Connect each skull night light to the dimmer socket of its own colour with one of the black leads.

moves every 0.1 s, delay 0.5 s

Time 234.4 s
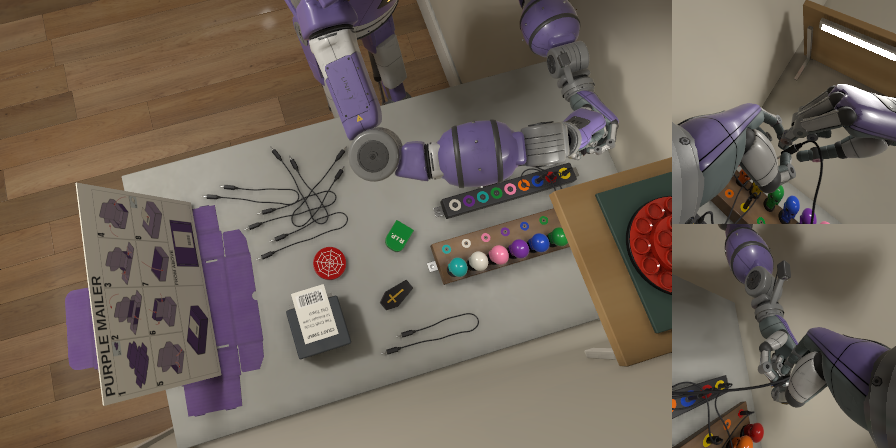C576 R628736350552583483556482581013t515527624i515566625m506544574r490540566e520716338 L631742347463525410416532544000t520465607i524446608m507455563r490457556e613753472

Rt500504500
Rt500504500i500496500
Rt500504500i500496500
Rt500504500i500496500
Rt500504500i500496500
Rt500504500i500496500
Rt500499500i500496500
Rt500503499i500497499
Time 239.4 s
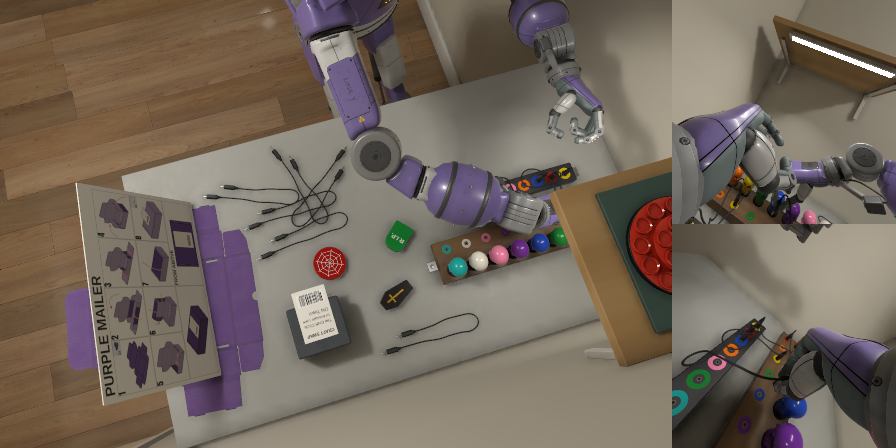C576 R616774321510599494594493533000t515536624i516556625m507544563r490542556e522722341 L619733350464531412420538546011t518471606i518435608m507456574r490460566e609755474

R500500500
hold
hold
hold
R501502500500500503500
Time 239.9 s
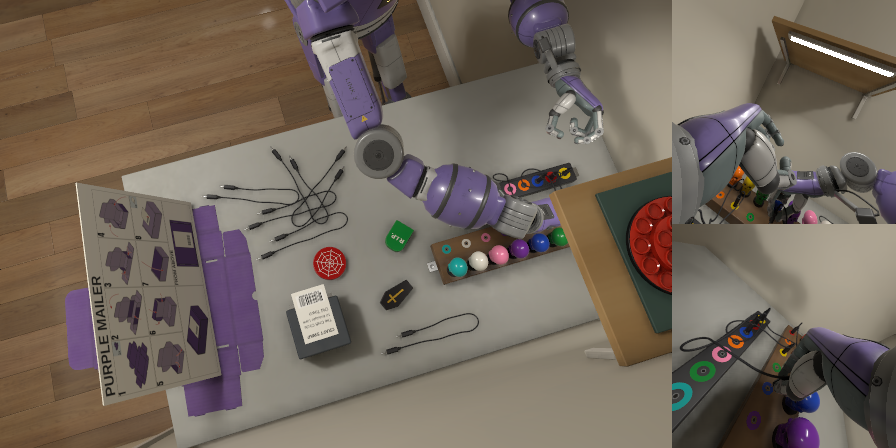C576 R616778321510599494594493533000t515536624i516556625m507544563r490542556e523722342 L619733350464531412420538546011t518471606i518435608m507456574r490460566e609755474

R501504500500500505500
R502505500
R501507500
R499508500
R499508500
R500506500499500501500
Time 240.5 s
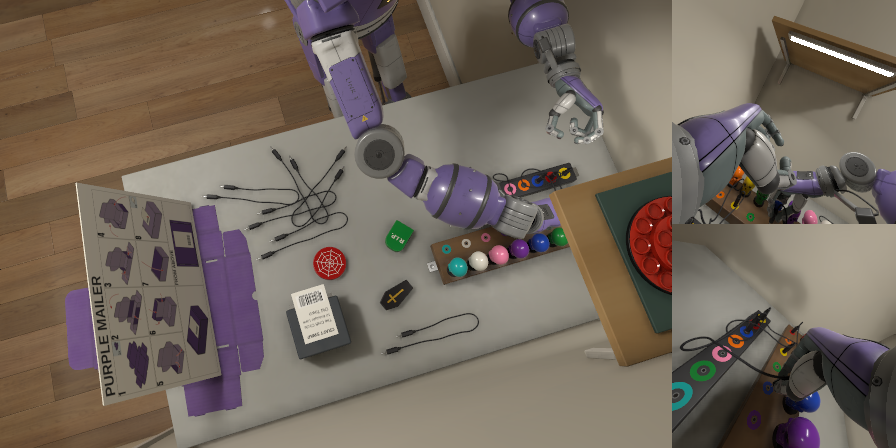C576 R616778321507600494594495533000t515536624i516556625m507544563r490542556e525722342 L619733350464531412420538546011t518471606i518435608m507456574r490460566e609755474

hold
hold
hold
R499505500t503522491i504479491m500501500r500501500
R499507500t503523491i504478490
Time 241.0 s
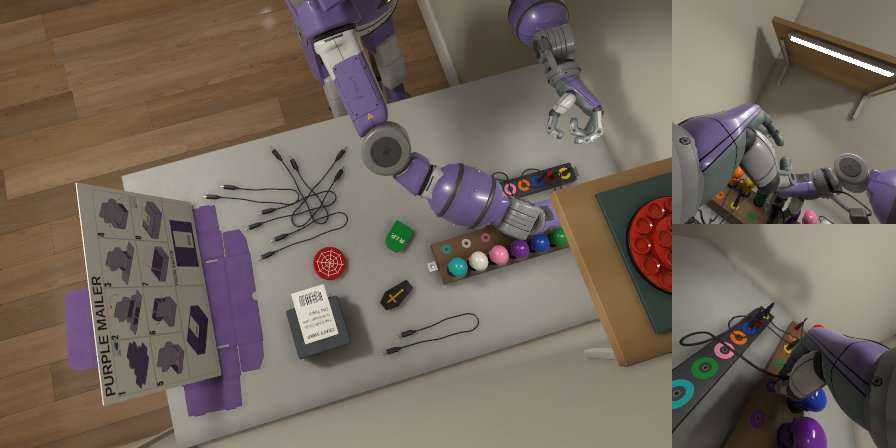C576 R616781321506600494594497533000t515537624i516556625m507544563r490542556e526722343 L619733351464531412420538546011t518471606i518435608m507456574r490460566e609755474

R499508500
R499507500i504477490
hold
hold
hold
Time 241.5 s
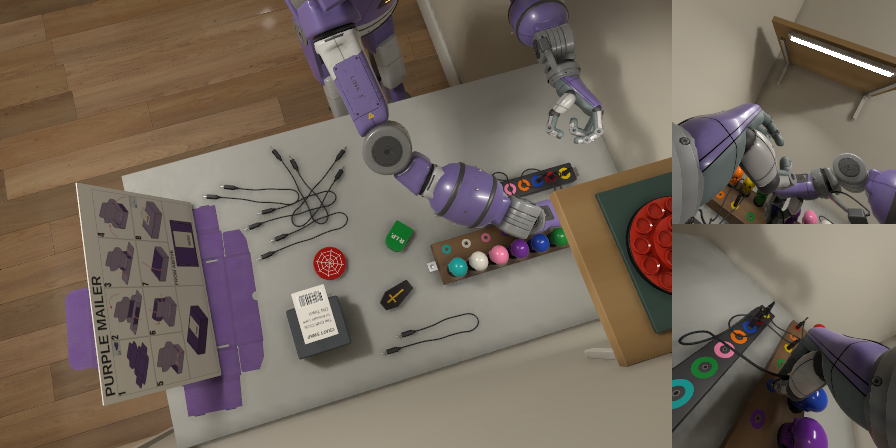C576 R616782321505600493594498533000t515537624i516556625m507545563r490543556e526722344 L619733351464531412420538546011t518471606i518435608m507456574r490460566e609755474

R499502500t501512496i501488495
R500499500500500500500t500501500i500499500
R500499500t500499500i500501500
Rt500499500i500501500
Rt500498499i500502499
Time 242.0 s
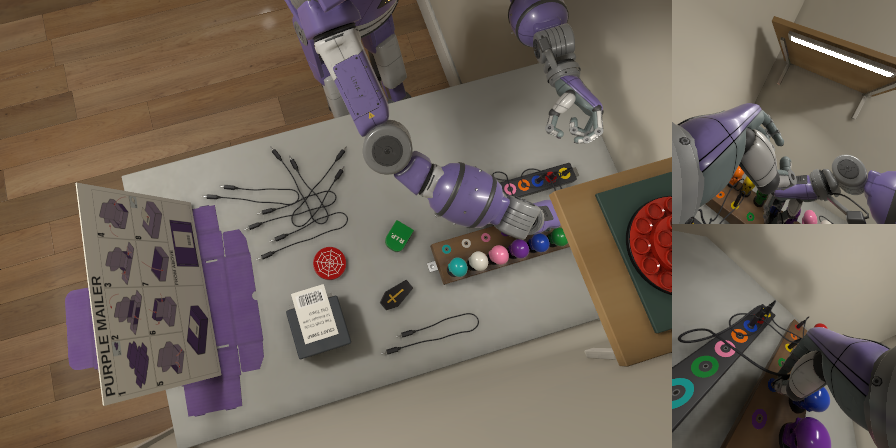C576 R616782321505600493594497533000t515537624i517556625m507545563r490543556e527723344 L619733351464531412420538546011t518471606i518435608m507456574r490460566e609755474

R500499500t500498500i500502500
R500495500t500493500i499508500m500498503r500499504
R500490499t501494500i499507500m500499504r500498506
R500481499t501495500i499505500m500499507r500497507
R499474497i499501500m499500506r500499505
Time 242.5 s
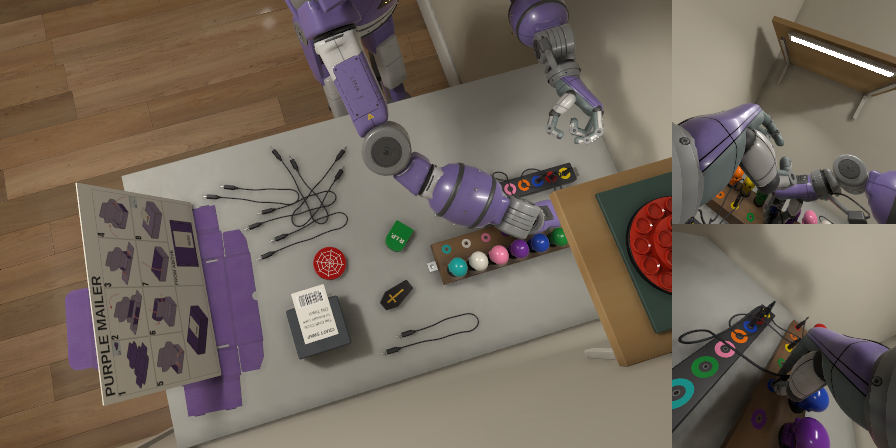C576 R616782321505600493594497533002t514535624i517559626m507545563r490543556e526723343 L619733350464531412420538546011t518471606i518435608m507456574r490460566e609755474

R495468490502500500500m499501504r500499504
R492466483503500499500m500500502
R490470479504500499500m500500502
R490479480504500499500m500500502
R493486486m500500502
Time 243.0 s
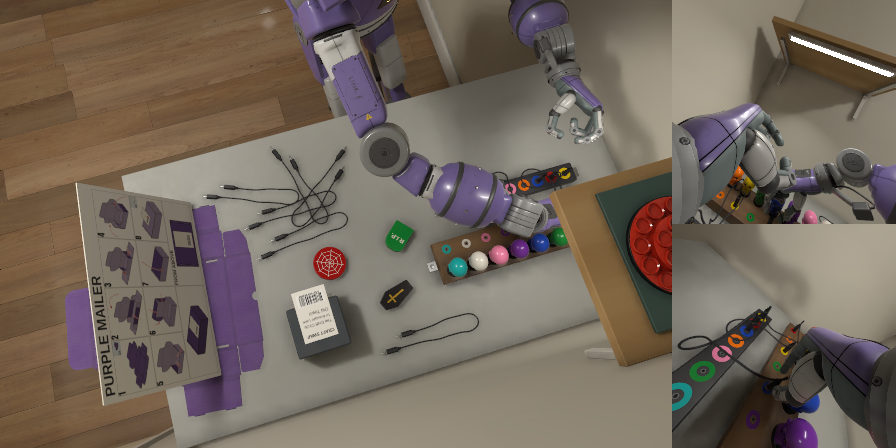C576 R616775320505600493594497533012t515528624i516566626m507544570r490540563e524720341 L619733350464531412420538546011t518471606i518435608m507456574r490460566e609755474

R497490492m500500502
R499495497
hold
hold
Ri500501500
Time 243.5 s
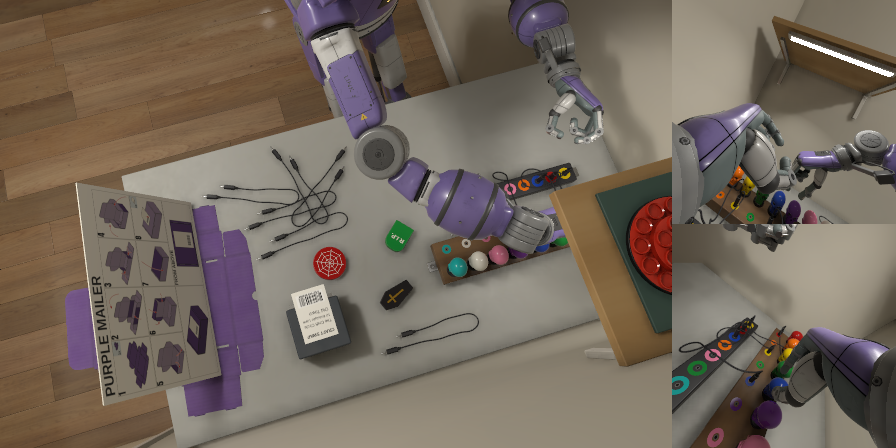C576 R612761311507600499594494533012t515528624i515566626m506544573r490540566e523714338 L619733350464531412420538546011t518471606i518435608m507456574r490460566e609755474

Rt515505500i499511501m500499504r500500502
Rt539524492i501539497m498509530r500499515
Rt549543477i505560485m496551551r497525547
Rt536556462i507559475m495595532r493576547
Rt503557455i508536479m500595501r493598519
Rt488538470i507516487r495582484
Rt490515488i505505494r499531485
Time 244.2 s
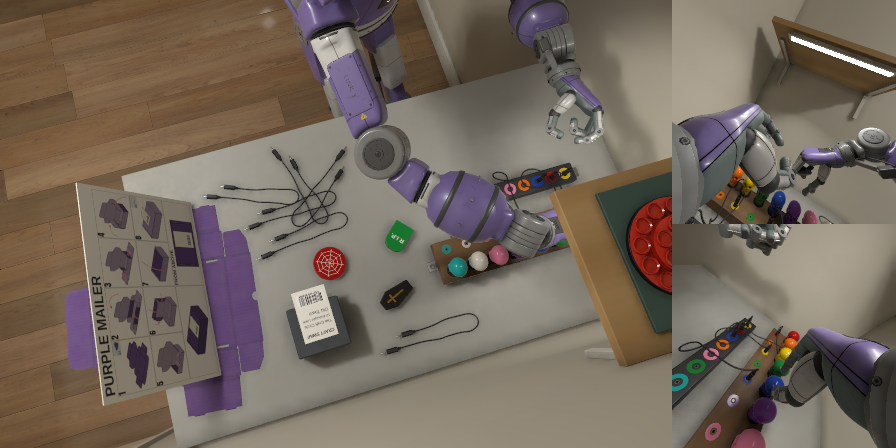C576 R611760310507600499594494533013t523530624i515573626m506543577r490540567e523713338 L619733350464531412420538546011t518471606i518435608m507456574r490460566e609755474

Rt497500501i502482511m501499500r500506494
Rt501488512i498432514m500451519r502472516
Rt494478520i495406483m501404498r505422509
Rt481470521i495426451m501404458r507402470
Rt478477515i497468452m501442442r506429444
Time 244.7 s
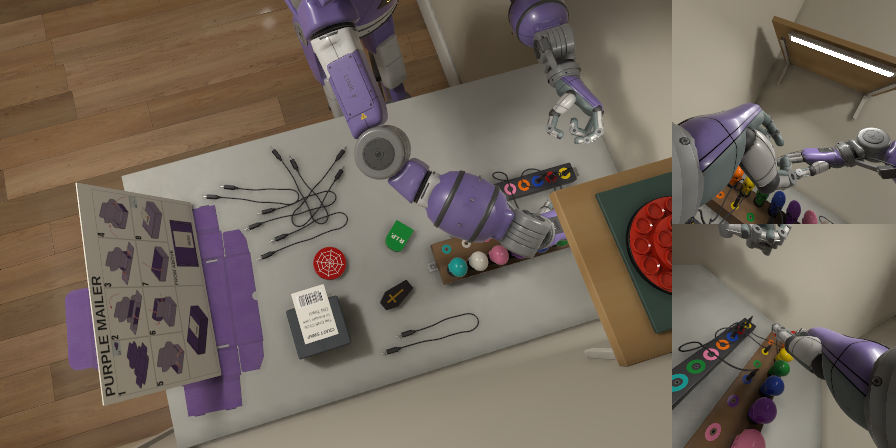C576 R611760311507600499594494533026t559602575i525639602m504646609r482638604e523713338 L619733350464531412420538546011t518471606i518435608m507456574r490460566e609755474

Rt483484507r503475448
Rt491495502i500500494m500499487
Rt498496500i500501496m500500493r500501492
R500501500t500498500m500501495
R500505502501500500500t500498500i500500498
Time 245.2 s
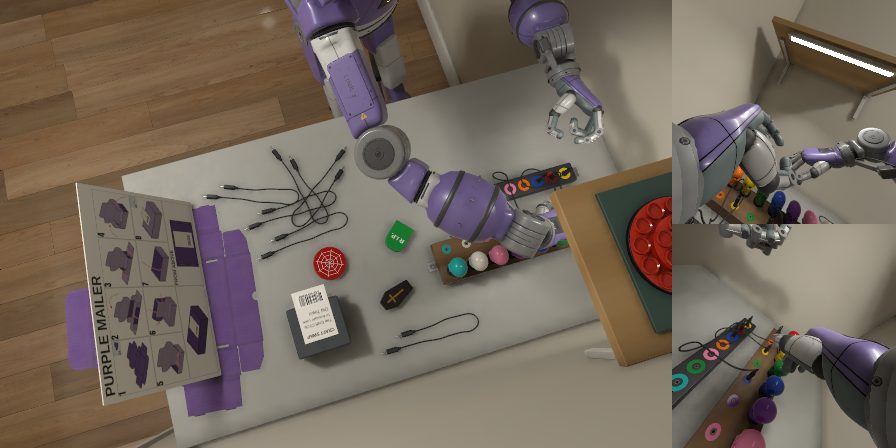C576 R611760311507600499594494533000t547577598i521541579m505544593r489546598e523713338 L619733350464531412420538546011t518471606i518435608m507456574r490460566e609755474

R500510507i500500499e497503500
R500517515501500499500
R500524522502500499500
R500534526
R501539525502499499500
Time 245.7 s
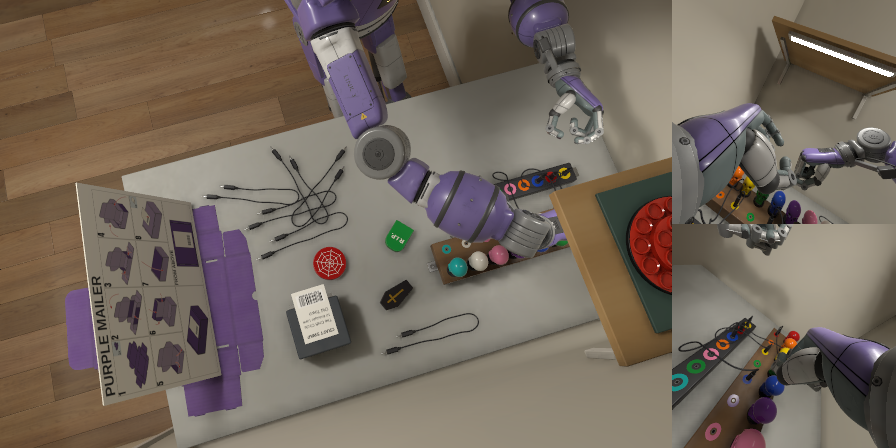C576 R611760311507600499594494533000t535566602i520542564m506540565r490537559e523713338 L619733350464531412420538546011t518471606i518435608m507456574r490460566e609755474

R501540517
R500537508501500500500
R500526502
R500518501
R500511500
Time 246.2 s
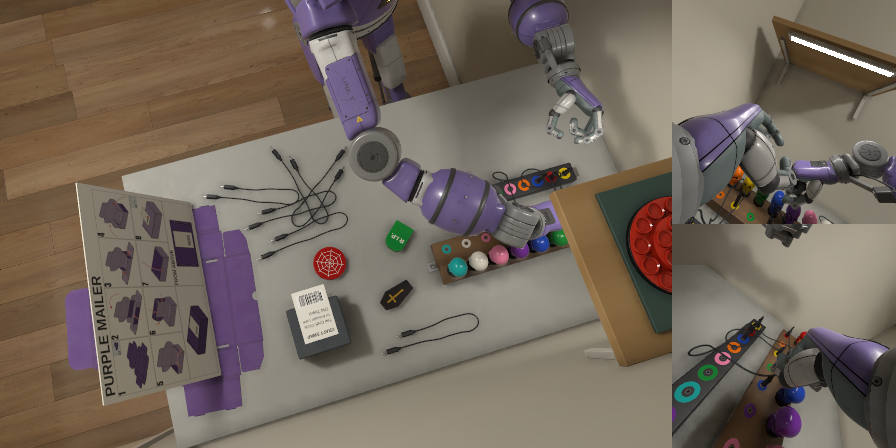C576 R612773320508600502594492532000t535565602i520542564m506540564r490537559e520722340 L619733350464531412420538546011t518471606i518435608m507456574r490460566e609755474

R499509500r500501500
R499509501
R499510501
R499511500m500501500r499500500
R498513499
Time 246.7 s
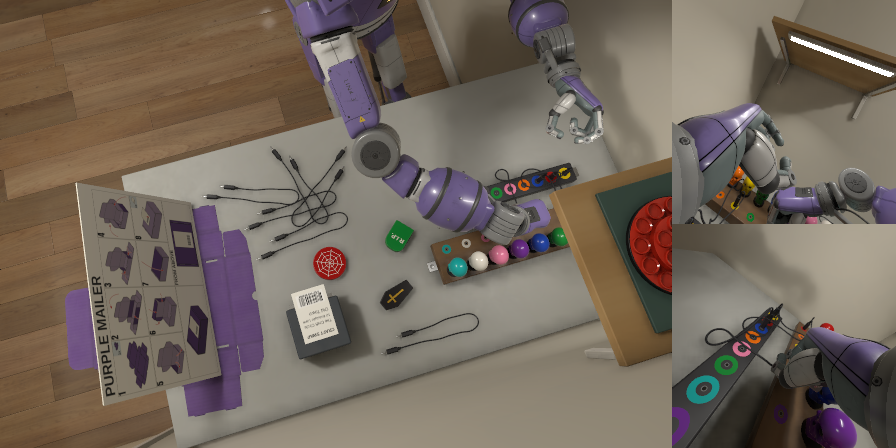C576 R612787324508600503594491533000t535565602i520542564m506540564r490537559e522727345 L619733350464531412420538546011t518471606i518435608m507456574r490460566e609755474

R497515499
R497518499
R496518499m500500502
Rr500501501
Rm500500503r500501502
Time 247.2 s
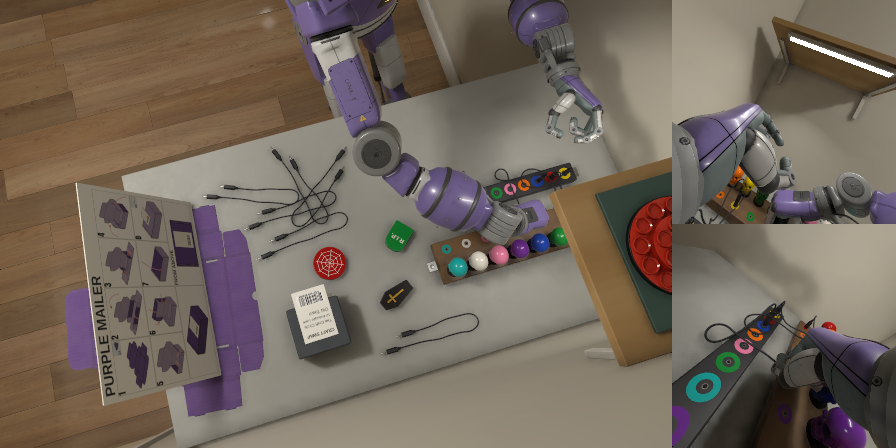C576 R612789324510599503594490533000t535565602i520542564m505541563r490538558e523728345 L618733351464531412420538546011t518471606i518435608m507456574r490460566e609755474

Rm500500504
hold
Rm500499504
R495518500502500504500m500499505
hold
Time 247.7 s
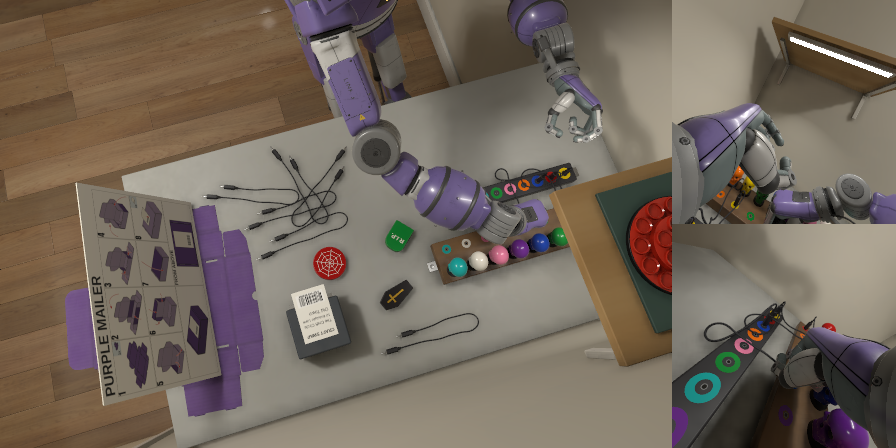C576 R613789324512599502594488533000t535565602i520542564m505541562r490538557e522729346 L618733351464531412420538546011t518471606i518435608m507456574r490460566e609755474

R495518500m501500505r500500502
R497514501
hold
Rm501500502
hold
R497513501m501499501
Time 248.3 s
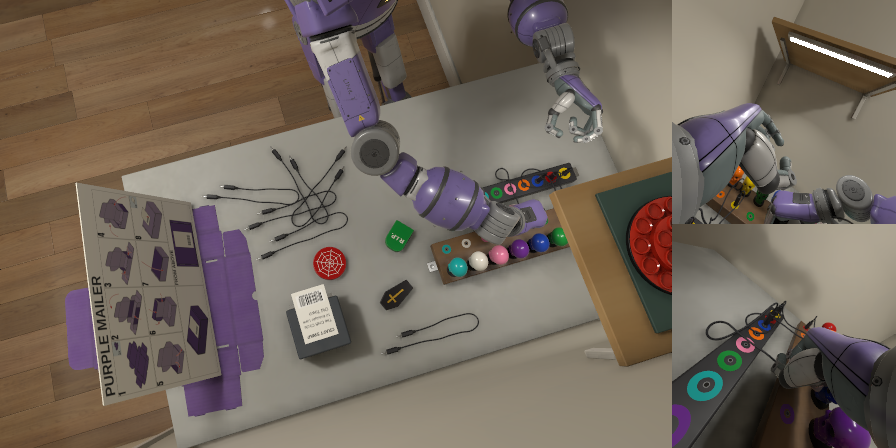C576 R612790324512599502594488533000t535565602i520542564m505540564r490538558e522729346 L618733351464531412420538546011t518471606i518435608m507456574r490460566e609755474

R498503500501500502500r499501501
R500491500501500500500e494495493
R502478501m500500499e492491490
R503466505500500500500m500500499e492488490
R506462514m499500498r500500499e494487491
R511466523500500501500
R516478533500500502500m500501499
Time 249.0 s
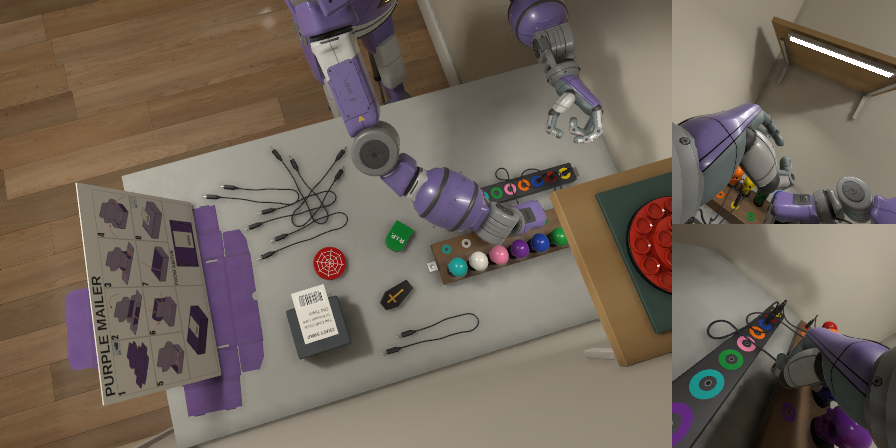C576 R611790324511599503594488533000t535565602i520542564m506540566r490538559e520729345 L619734351464531412420538546011t518471606i518435608m507456574r490460566e609755474

R518493539501500502500
R519509539
R516522533500500501500
R511531523
R505531512
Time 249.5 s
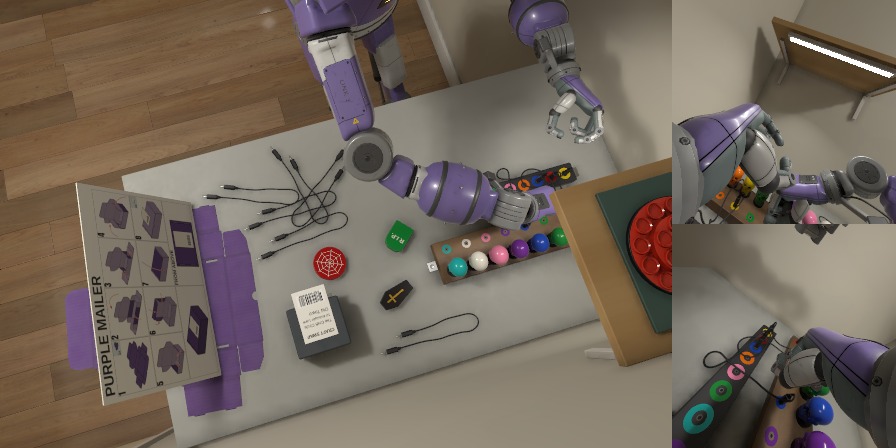C576 R615773331511599503594489532000t535565602i520542564m505540564r490538559e519723341 L619733350464531412420538546011t518471606i518435608m507456574r490460566e609755474

R501523504
R500516501
R499512499500500501500
R499511499
R498513499m499499500
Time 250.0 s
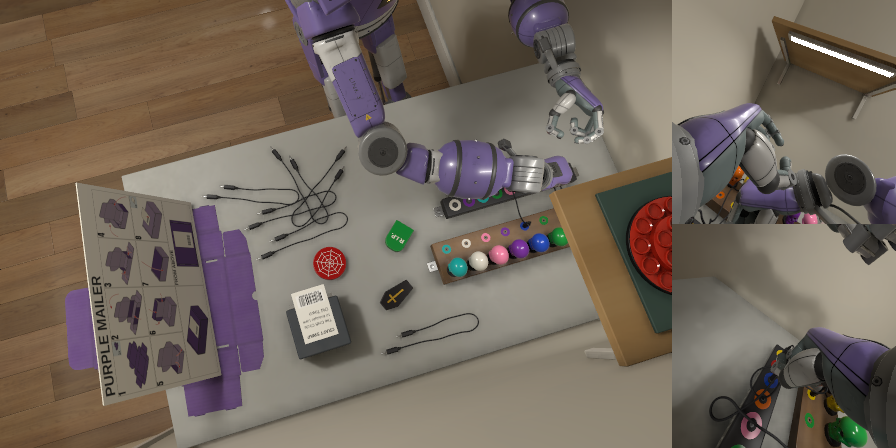C576 R623781348508600503594491532000t535565602i520542564m506541564r490538559e525729347 L619733350464531412420538546011t518471606i518435608m507456574r490460566e609755474

R497516499
R497516499i501500499
R497515500m500500502
R496515501m500500502
R495516500
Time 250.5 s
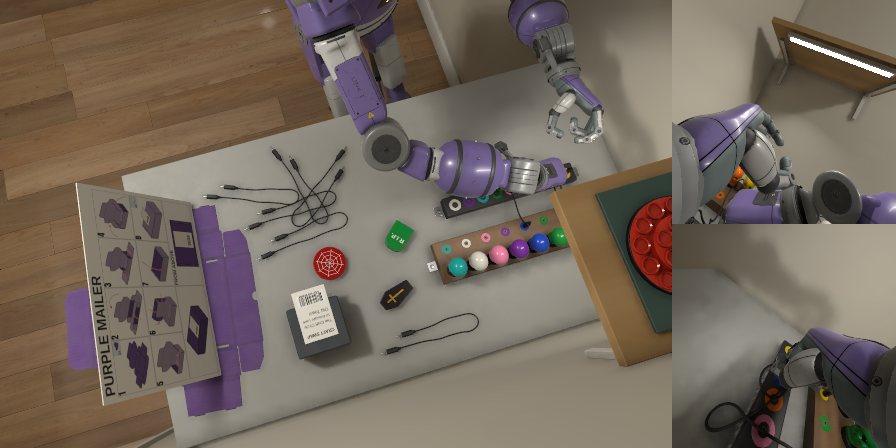C576 R624786348510599503594490532000t535565602i520542564m506541563r490538559e526730349 L619733351464531412420538546011t518471606i518435608m507456574r490460566e609755474

Rm500500502
Rm500500503
hold
hold
R497500500500500501500i499499501m500501503 L500502500501500499500
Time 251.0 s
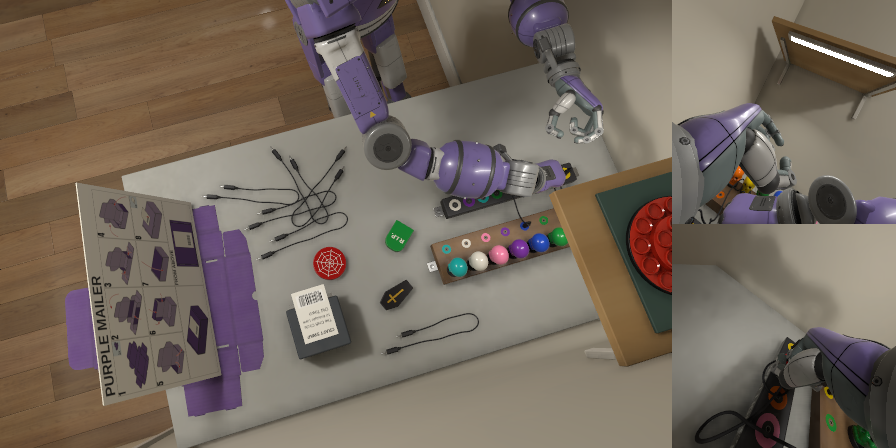C576 R624789348510599503594490532000t535565602i521542563m505540563r490538559e527731350 L618733351464531412420538546011t518471606i518435608m507456574r490460566e609755474

R499485499501500500500e496493491 L499504501
R499466497 L495511505503499496500
R496451493501500498500 L491519510505498492500
R487449485502499496500m500500498 L486531516508497488500
R480452477504499495500 L482541519510496486500
R475459470505499494500 L480545520510495485500
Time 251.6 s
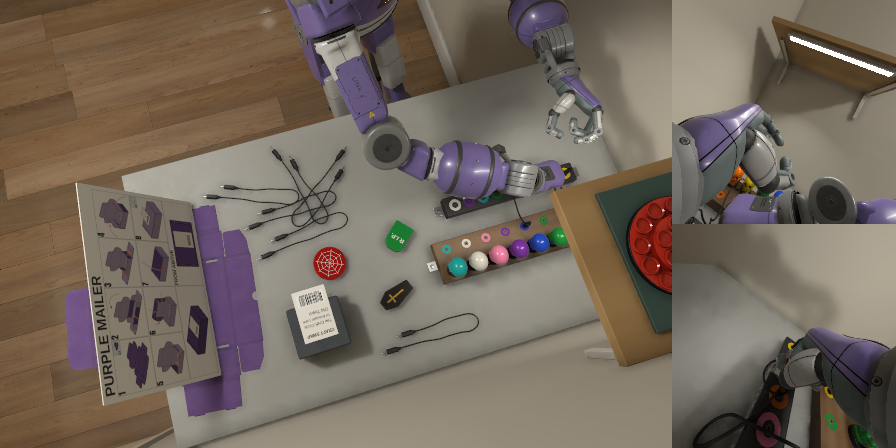C576 R624789349510599504594490532000t535565602i521542564m505540565r490538559e526731349 L619734351464532412420538547011t518471606i518435608m507456574r490460566e609755474

R472464466505499494500 L480546520511495484500
R473469468504499494500 L482542519510496485500
R478473473504499495500e479490491 L485535516509497487500
R485480482503500496500 L490525511506497491500
R492486489502500498500 L493516507504498495500
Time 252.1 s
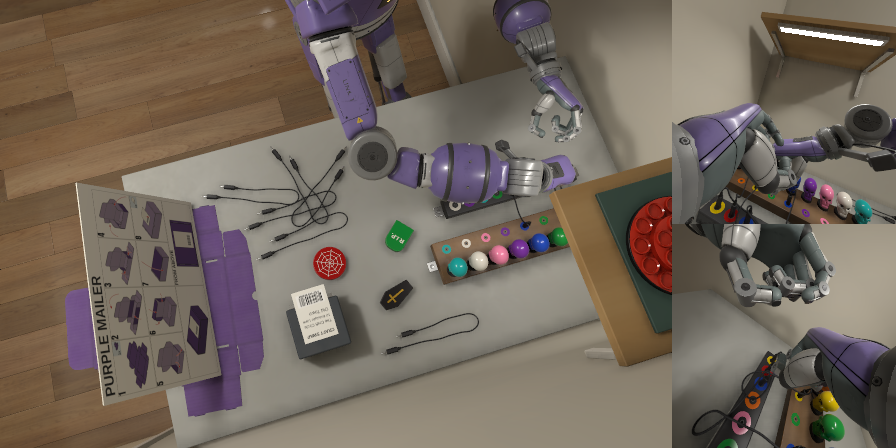C576 R618764341516598508593482532000t535565602i520542564m505541564r490538559e515723339 L613749358476548416426547548011t518471606i518435608m507456574r490460566e595759483

R496494496 L497508503502499498500
hold
R500501500500500500500
hold
hold
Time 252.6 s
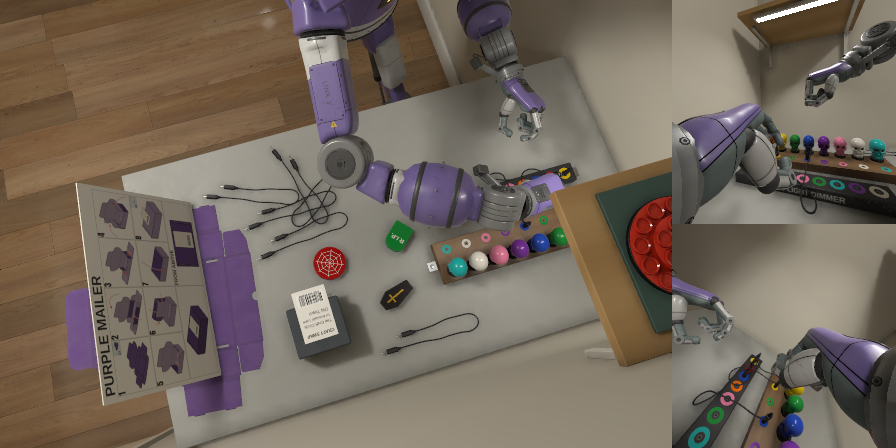C576 R607750328526596514590471531000t535565602i520542564m505540564r490538559e505719335 L605768367495563423434556551011t518471606i518435608m507456574r490460566e579760490

B499498500
B496494500
B494489500
B491484499
B489479499
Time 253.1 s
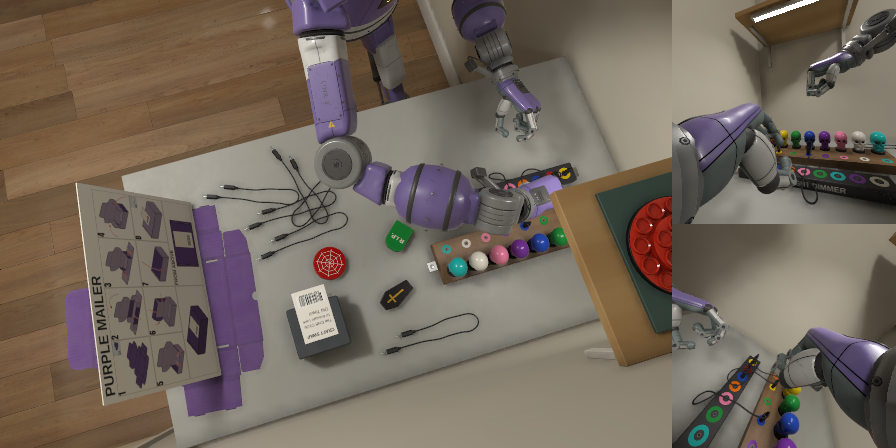C576 R607748327526596515590471532000t535565602i520542564m505540564r490538559e505719335 L605769367496564424435556551011t518471606i518435608m507456574r490460566e578760490

B487476499
B486473499
B484469499
B482466499
B480465499
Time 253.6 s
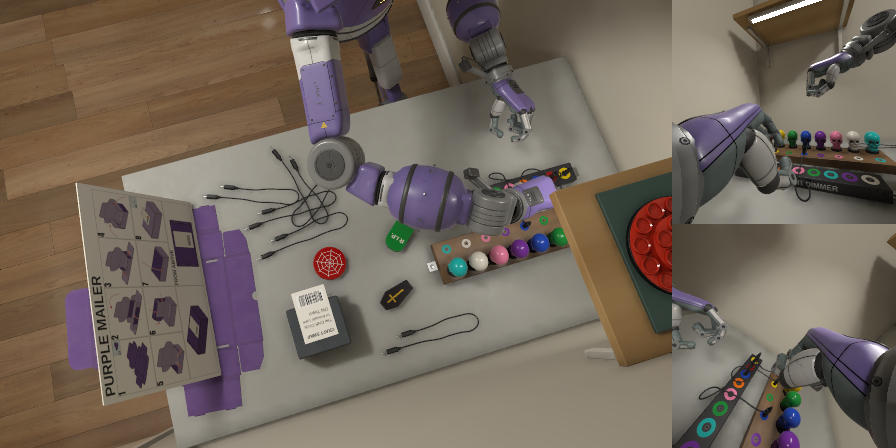C576 R601749326525596515590471532000t535565602i520542564m505540564r490538559e498719334 L599769366495564424435556551011t518471606i518435608m507456574r490460566e571760489

B480463499
L500500501 B480462499
R500500499 B480462499
B479462499
B480463499
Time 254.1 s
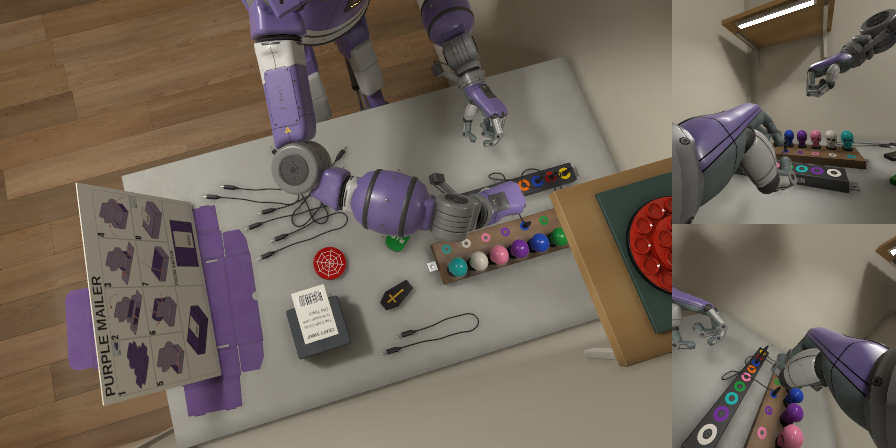C576 R582749323526596514590471531000t535565602i520542564m505540564r490538559e479719332 L581769363495564424435556551011t518471606i518435608m507456574r490460566e552760486

B480464498
B481466498
B482467499
B484470500
B486474499
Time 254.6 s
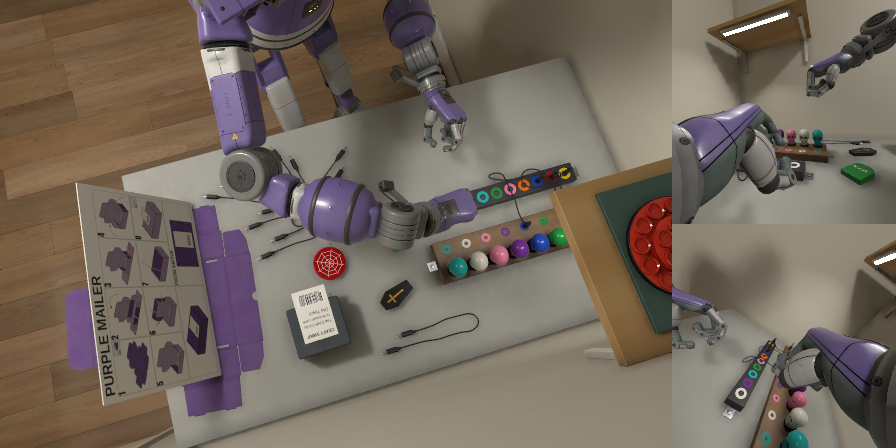C576 R559749320526596514591471531000t535565602i520542564m505540564r490538559e455719329 L558769360495564424435556552011t518471606i518435608m507456574r490460566e529760483

B488478499
B490481499
B492485500
B494490500
B497494500
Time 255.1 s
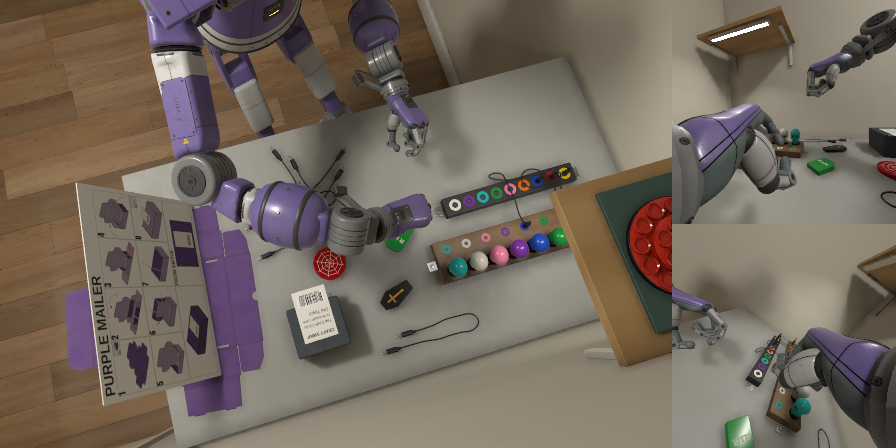C576 R538748317526596514591471531000t535565602i520542564m505540564r490538559e436719326 L537769357495564424435556552011t518471606i518435608m507456574r490460566e511760480

hold
hold
hold
hold
hold
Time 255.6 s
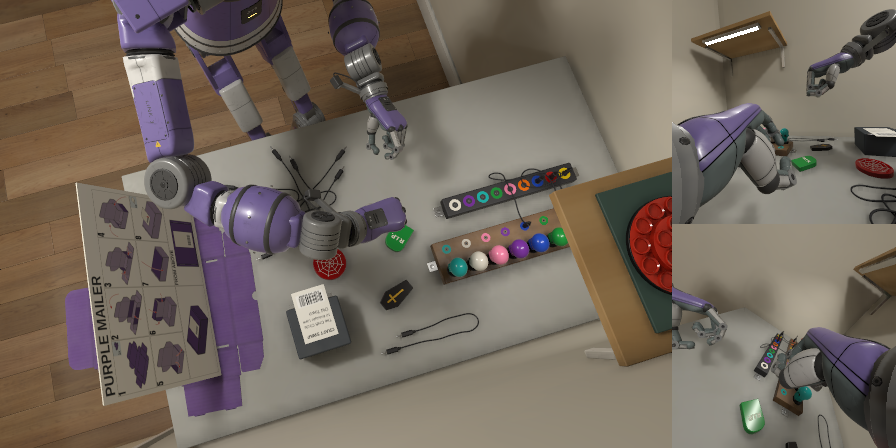C576 R529748316526596514591471530000t535565602i520542564m505540564r490538559e428719325 L528769356494564424436556552011t518471606i518435608m507456574r490460566e503760479

hold
hold
R500499500 L498501501503499500500
L496503503506498500500
R498497500 L491505506511497501500
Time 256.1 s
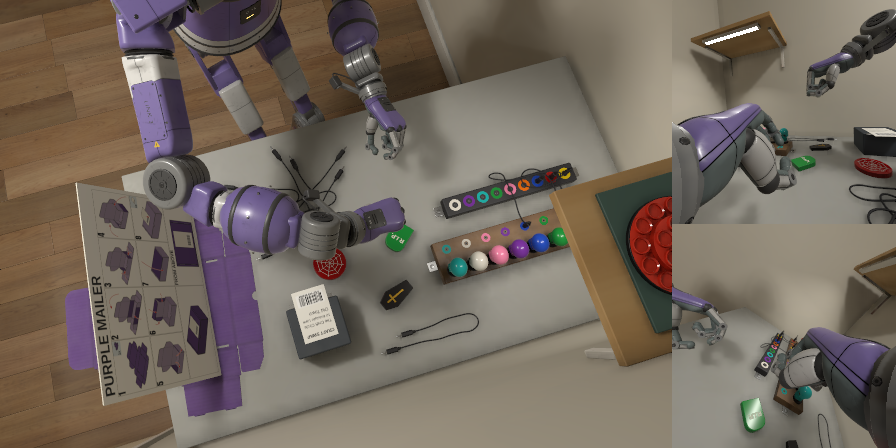C576 R529749316526596514591471530000t535565602i520542564m505540564r490538559e428719325 L528769356494564424436556552011t518471606i518435608m507456574r490460566e503760479

R498496499 L487508509517495502500
R498495499 L482509512522494502500
R497494499 L479509515525493502500e488506484
R497494499499499500500 L478510516526492501500e497506479
R497493499 L478512516527492501500e503507473
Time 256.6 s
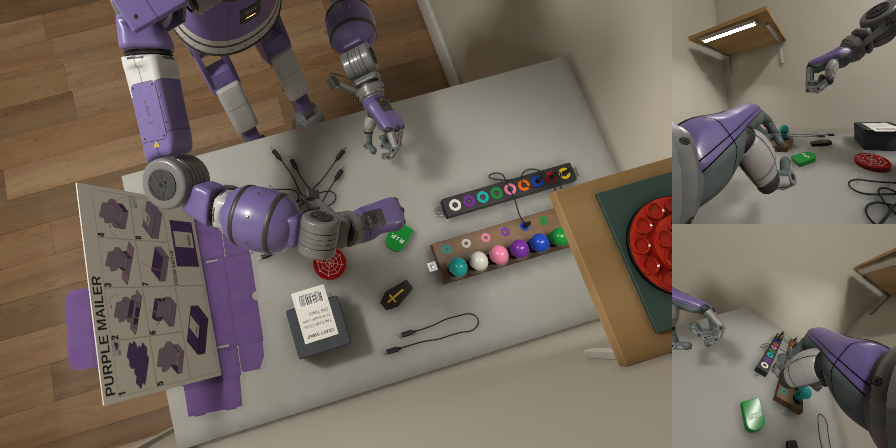C576 R529748316526596514591471530000t535565602i520542564m505540564r490538559e427719325 L526771358496571430434551555011t518471606i518435608m507456574r490460566e502760479

R497493499 L479514515527492502500e506507468
R497494499 L481517514526493502500e508506466
R498493499499500499500 L485521511522494502500e508504471
R498494499 L490523507516495501500e502502481
R498496500 L495520503509497501500
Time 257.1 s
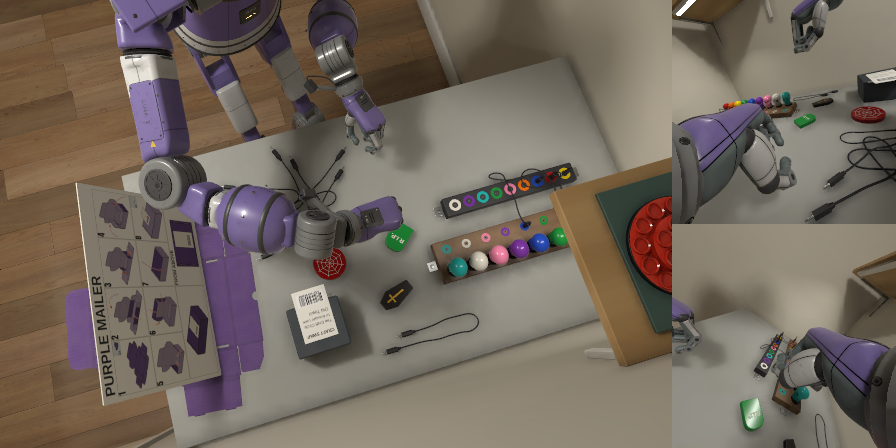C576 R527745315526596513590471531000t535565602i520542564m505540564r490538559e426718324 L516777367501594466425523562011t518471606i518435608m507456574r490460566e498763470

L498516501
R500500500 L500509501
hold
hold
hold
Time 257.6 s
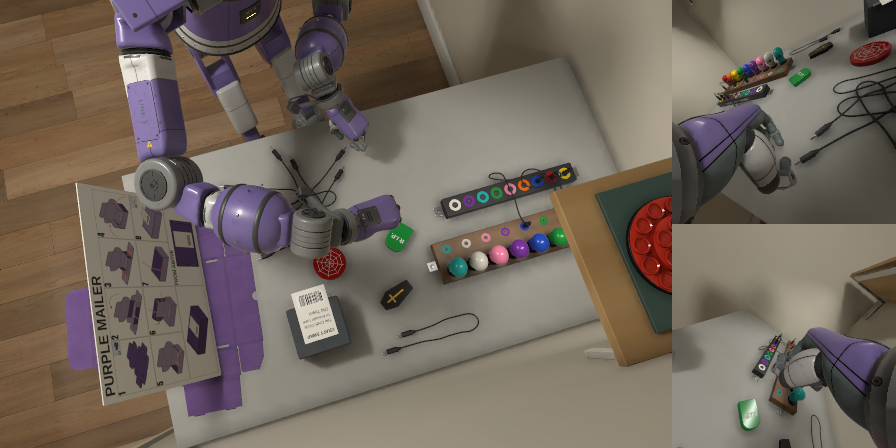C576 R526742315527596513590471532000t535565602i520542564m505540564r490538559e425716324 L509787373500600499418501558011t518471606i518435608m507456574r490460566e499765458

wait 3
L500502499
L499505497
L497508494
L496511492501500500500
L496513493
L497513496e507500498
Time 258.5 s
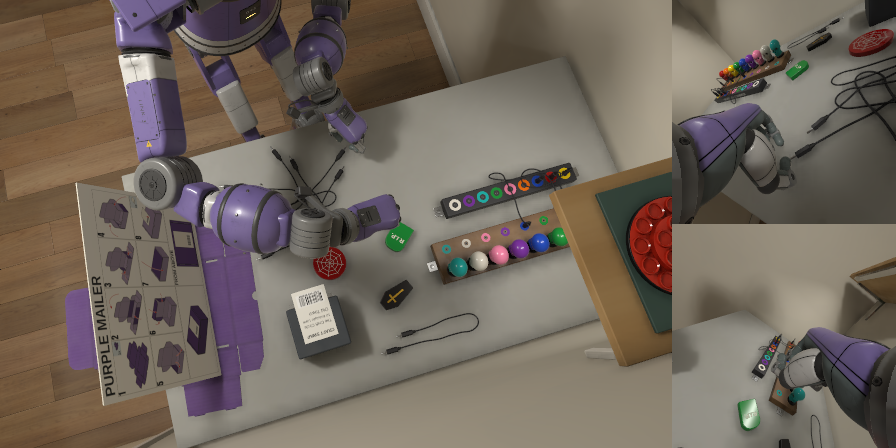C576 R526742315526596513590471532000t535565602i520542564m505540564r490538559e425716324 L508790373500600500418500558011t518471606i518435608m507456574r490460566e499765459

L499511498e513500500
R500500500 L500507499e512499500
L500503500e506499501
Le502500501
Li499499501
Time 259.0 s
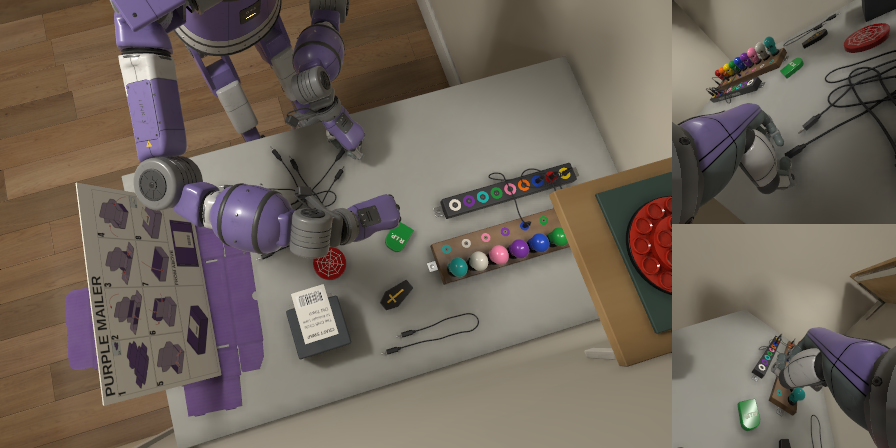C576 R526742315526596513590471532000t535565602i520542564m505540564r490538559e425716324 L507795370500600501418499558011t518471606i518435608m507456574r490460566e499765457

hold
Lt500498500i500502501
Lt500495500i500504501
L500501501
Li500504500
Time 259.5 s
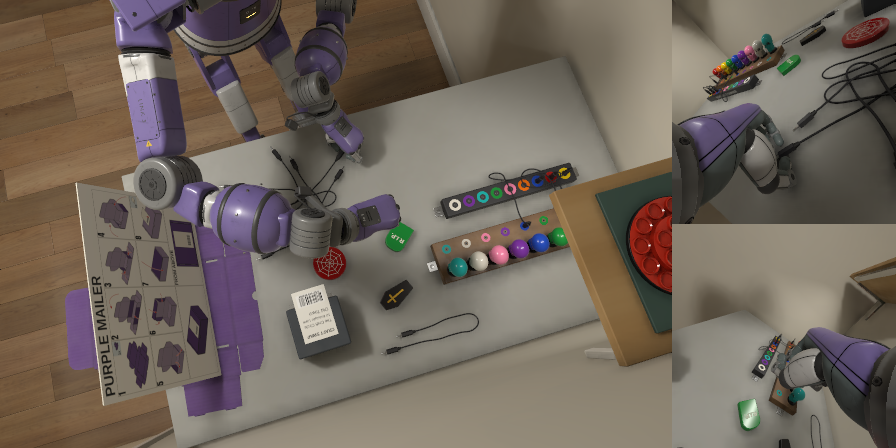C576 R526742315526596513590471532000t535565602i520542564m505540564r490538559e425717324 L507797370500600500418500558010t517471606i518435607m507456574r490460566e502765457

L499501501i500505500
Lt500499500
Lt500498500i500504501
Lt500500499i500501499
Lt501497498i501504498m500500498r500500498
L500500500t501493496i501507496m500500497r500500497
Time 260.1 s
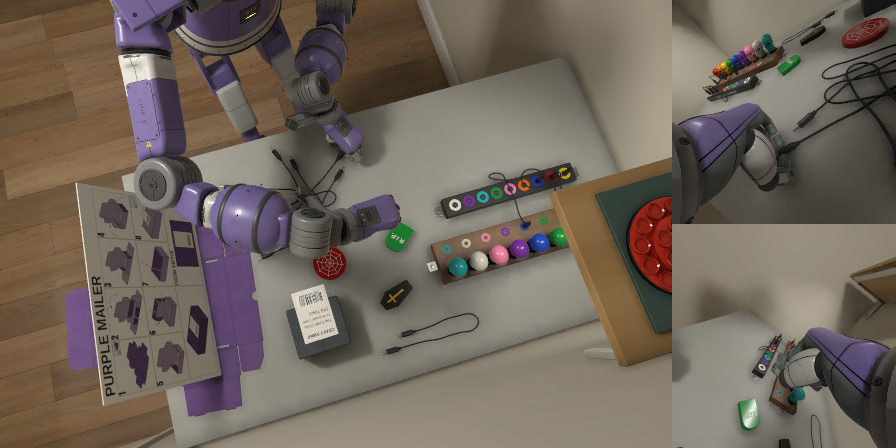C576 R526742315526596513590471532000t535565602i520542564m505540564r490538559e425717324 L507797370500600500418500558003t517466606i518440607m507456574r490460566e502765457

L500500500m500500497
Li501506498m500500497r500500497
Lt500497499i500503499m500500497r500500497
Lm500500497
Lr500499499
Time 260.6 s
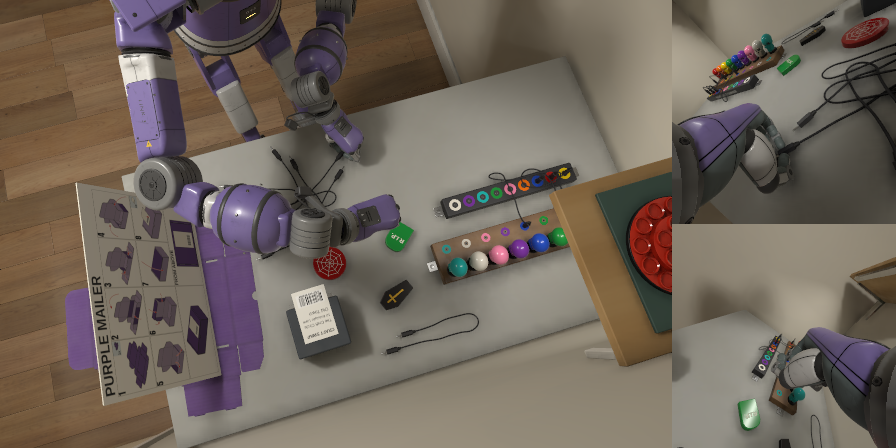C576 R526742315526596513590471532000t535565602i520542564m505540564r490538559e425717324 L507797370500600500418500558001t518465606i519443607m507456573r490460565e502765457

L500500500
R499499500 L501494500
R497498500 L503487499500501500500
R495496500 L508478498499503499500
R493494501499500500500 L512471496499506499500t501495498i501504498
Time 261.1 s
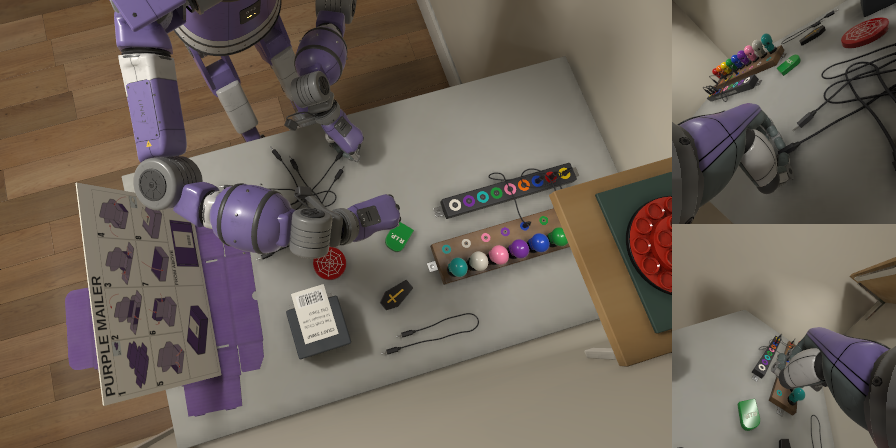C576 R526742315526596513590471532000t535565602i520542564m505540564r490538559e425716324 L507797370500600500418500558000t518465606i519443607m507456568r490460560e502765457

R493493501 L514469495498510499500i501505498r500500499
R494494500499501500500 L515470494497513498500t501494498i501506498m500500499
R494495500499501500500 L513471493497514498500i501507497r500499498e526496495
R494495501 L512471493497514498500t500493497i501507496m500499498
R494495500499500500500 L511471493497515498500t500492496i501508495r500499498
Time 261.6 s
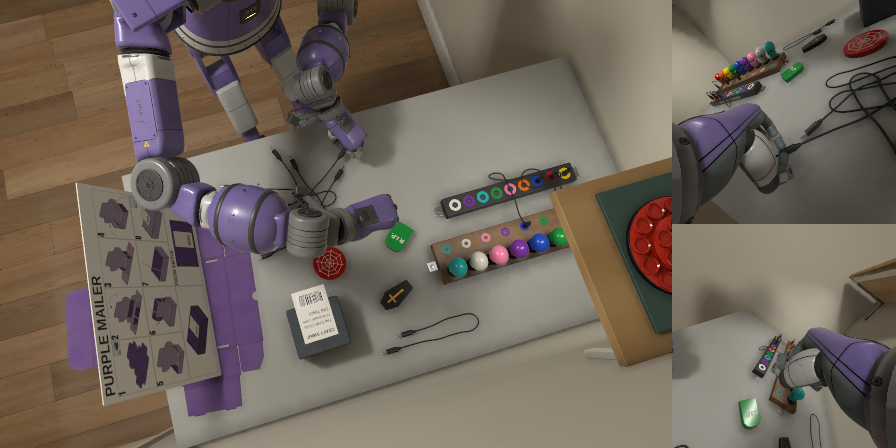C576 R524740315526596512590471532000t535565602i520542564m505540564r490538559e423716323 L510788369501600499421501561000t518465606i519443607m507456567r490459560e505765455

R494495500 L511470493497515498500t501491496i502509495m500499498
R495495501499501499500 L510470493497514498500
R495495500 L509469493497514499500m500500498r500499499
R494495500 L508469492497515499500
R494495500499500500500 L507469492497515498500
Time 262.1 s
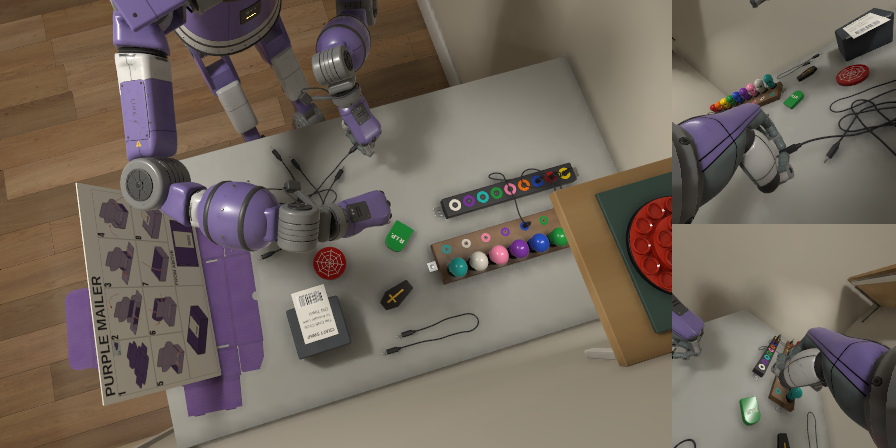C576 R521737315527596510591472531000t535565602i520542564m505540564r490538559e419715323 L517772365503600493439507579000t518464606i518444608m507456566r490458558e517762452

R495496501 L507469493497514498500
R495496501 L506468493497514498500
R495496500500501500500 L505468493497514498500
R495495500 L505468493497514499500
R494495500499500500500 L505467493497515499500
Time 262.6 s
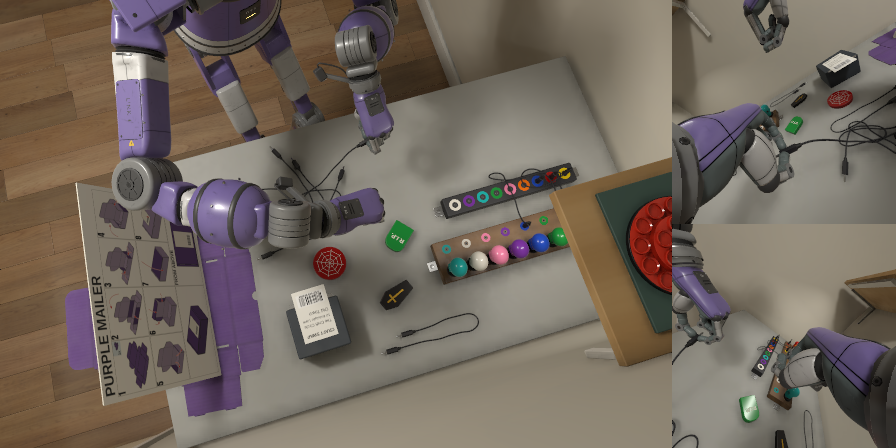C576 R518734315528596508591471531000t535565602i520542564m505540564r490538559e416714322 L521756361504599487463514592000t518464606i519444608m507455563r490457557e529758446

R494495500499500500500 L504468493497514498500i501510494r500500499
R495495500 L503468493497514498500
R495496501499501500500 L503468493497514499500
R495496501 L502467493497514499500
R494495500 L501467493497514498500
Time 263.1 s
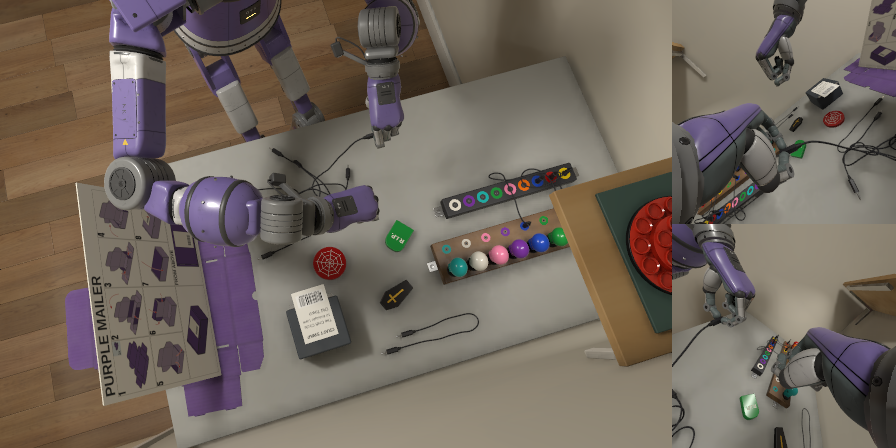C576 R515732315528596507591472531000t535565602i520542564m505540564r490538559e413713322 L524739357503598481489520597000t518464606i519444608m507455563r490457557e539751437

R494495500 L501467494497515498500e522472488
R495495500499500499500 L501467494497515498500e523470490
R495496501 L501467494497514498500e516473487
R494496501499501500500 L499468494497514499500
R493495500 L498467494497514499500
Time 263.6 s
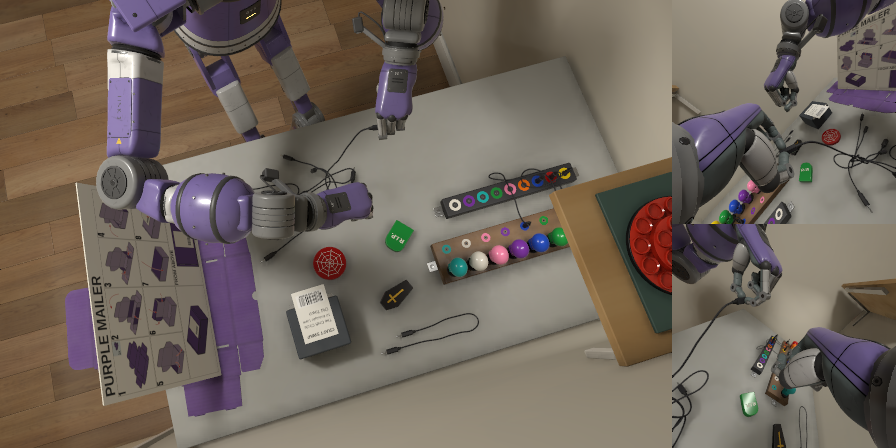C576 R512729315528596505591472530000t535565602i520542564m505540564r490538559e410712322 L525721353501597475515525596000t518464606i518444608m507455563r490457556e547741426

R494495500 L498469494497514498500e510474486
R494494501499500500500 L498468495497515498500e513470490
R494494501 L498469495497515499500
R493493500499501500500 L498469495497514499500
R492493500499501500500 L499472495497513498500
